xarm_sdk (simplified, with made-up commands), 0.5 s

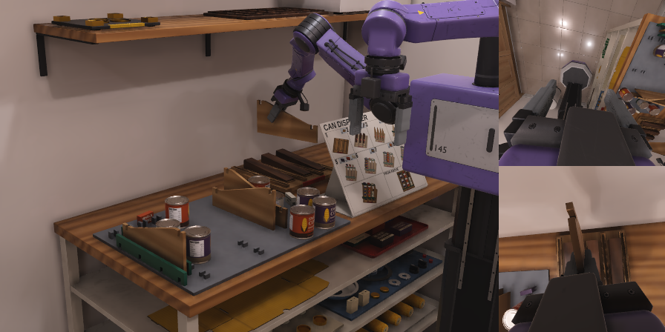R -53 -799 1090, 5 -56 -83, -100 -9 0, 13. L 489 -17 1288, 0 0 -100, 0 -100 0, 94. Base. Camera 1481 620 1599, -67 -67 -31, -71 70 1
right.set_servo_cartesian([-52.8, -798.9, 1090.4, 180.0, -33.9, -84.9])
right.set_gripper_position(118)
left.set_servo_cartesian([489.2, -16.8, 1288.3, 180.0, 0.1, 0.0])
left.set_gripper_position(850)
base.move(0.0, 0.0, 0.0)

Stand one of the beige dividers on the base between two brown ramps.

right.set_servo_cartesian([-127.9, -814.7, 996.5, 180.0, -35.9, -90.3])
right.set_gripper_position(3)
left.set_servo_cartesian([489.1, -16.8, 1288.4, 180.0, 0.0, 0.0])
